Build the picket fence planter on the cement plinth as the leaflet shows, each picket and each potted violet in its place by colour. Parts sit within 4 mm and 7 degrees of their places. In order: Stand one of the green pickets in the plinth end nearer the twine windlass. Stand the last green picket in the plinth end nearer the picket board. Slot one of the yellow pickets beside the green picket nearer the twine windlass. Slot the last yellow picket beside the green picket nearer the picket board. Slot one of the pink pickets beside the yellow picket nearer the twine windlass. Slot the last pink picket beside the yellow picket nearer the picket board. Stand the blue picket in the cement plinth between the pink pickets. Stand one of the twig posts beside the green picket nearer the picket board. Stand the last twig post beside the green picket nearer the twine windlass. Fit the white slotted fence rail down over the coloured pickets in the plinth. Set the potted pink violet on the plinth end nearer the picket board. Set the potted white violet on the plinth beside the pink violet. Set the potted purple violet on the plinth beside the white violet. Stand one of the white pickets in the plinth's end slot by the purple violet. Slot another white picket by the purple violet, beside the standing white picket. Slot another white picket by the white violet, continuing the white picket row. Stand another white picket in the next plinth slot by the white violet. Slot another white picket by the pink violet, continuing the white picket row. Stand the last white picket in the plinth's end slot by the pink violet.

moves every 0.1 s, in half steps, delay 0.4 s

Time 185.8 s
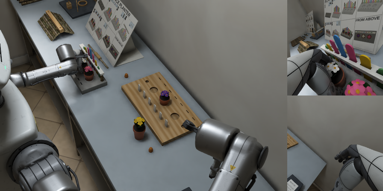C547 R560707383500600500579500562104t509490633i525612635m507613635r489613631e506679291 L422823599519598505510503401040t514479634i526422635m507424635r489453560e348774512

Lt499505500r500501506
Lm500496500r500501506
Lr500501505
Lr500501503
Lr500501502
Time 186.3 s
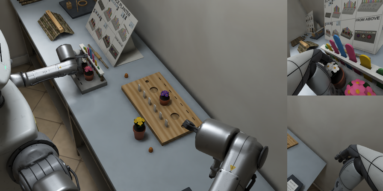C547 R560707383500600500579500562104t509490633i525612635m507613635r489613631e506679291 L422823599519598505510503401057t512487634i526413635m507413635r489455564e348774512

L497490500
L497476500
L498462499
L498452499e492484517
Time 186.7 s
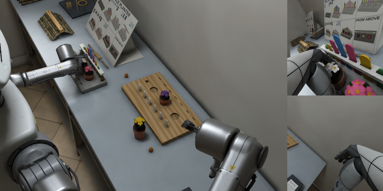C547 R560707383500600500579500562104t509490633i525612635m507613635r489613631e506679291 L422823599519598505510503401063t512489634i526410635m507409635r489456570e348774512

L498436499e490478523
L499414502
L504400498498502499500
L510396493498504499500
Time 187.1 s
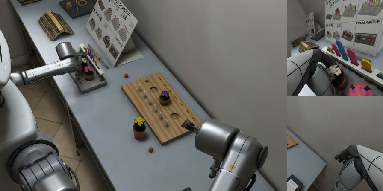C547 R560707383500600500579500562104t509490633i525612635m507613635r489613631e506679291 L422819599519598505510503401063t512489634i526410635m507409635r489457571e347773513

L530408483499508502500
L557428470499510502500e533480532
L577452460499512502500
L589478454497514500500
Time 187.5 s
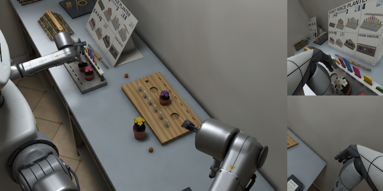C547 R560707383500600500579500562104t509490633i525612635m507613635r489613631e506679291 L423802599520598505510503401063t512489634i526410635m507409635r489457571e344768518

L594492451498514499500
L594498451498514499500
L591498451498516499500
L591500451498516499500e565500503
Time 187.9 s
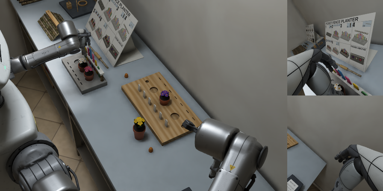C547 R560707383500600500579500562104t509490633i525612635m507613635r489613631e506679291 L434786593519598503503503400063t512489634i526410635m507409635r489457571e350764524

L591500451498516499500
L591498451498516499500
L591498451500518500500
L593498452500518500500
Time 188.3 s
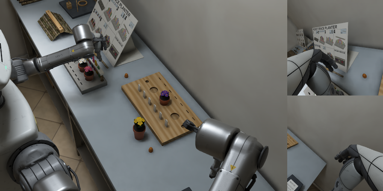C547 R560707383500600500579500562104t509490633i525612635m507613635r489613631e506679291 L454785583519598500492502400063t512489634i526410635m507409635r489457571e365766524

L593498452500516497500
L591498451500516497500e569490494
L591498451498516499500
L590498453498516499500
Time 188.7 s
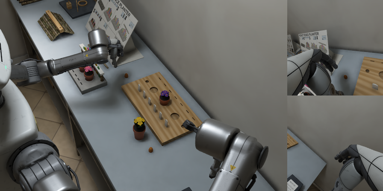C547 R560707383500600500579500562104t509490633i525612635m507613635r489613631e506679291 L475786572519598497480501402063t512489634i526410635m507409635r489457571e379766524

L590498453500516497500
L591498451500516497500
L590506453498514499500
L586520455500512500500e571478475
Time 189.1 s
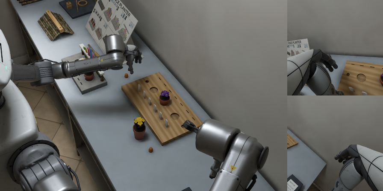C547 R560707383500600500579500562104t509490633i525612635m507613635r489613631e506680291 L496786561518598494468500405063t512489634i526410635m507409635r489457571e395764522

L572542461501510498500
L552564471500510497500
L528570483500508497500
L509558494500504497500
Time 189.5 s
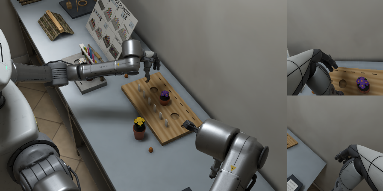C547 R560707383500600500579500562104t509490633i525612635m507613635r489613631e506679291 L517786550518598491457499410063t512489634i526410635m507409635r489457571e411761518

L498536499
L494516501
hold
hold
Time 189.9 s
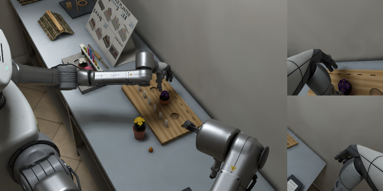C547 R560707383499600500579500562104t509490633i525612635m507613635r489613631e506679291 L530798544517598490451499413063t512489634i526410635m507409635r489457571e420760512

hold
hold
hold
L494496501
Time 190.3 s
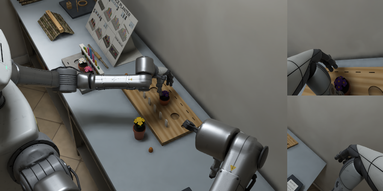C547 R560707383500600500579500562104t509490633i525612635m507613635r489613631e506679291 L530803543517598490450500413063t512489634i526410635m507409635r489457571e420762510

hold
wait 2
L497516500
L497536500
L497550500
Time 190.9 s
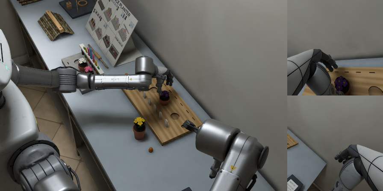C547 R560707383499600500579500562104t509490633i525612635m507613635r489613631e506679291 L529803544518598490450500413063t512489634i526410635m507409635r489457571e420762511

L496558502
L494558501
L496552499
L497538498
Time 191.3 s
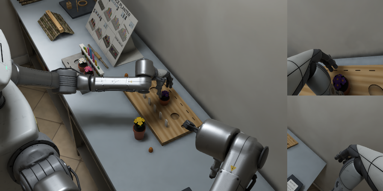C547 R560707383500600500579500562104t509490633i525612635m507613635r489613631e506679291 L530808544518598489450499413063t512489634i526410635m507409635r489457571e420762509

L497524500
L497510500
hold
hold
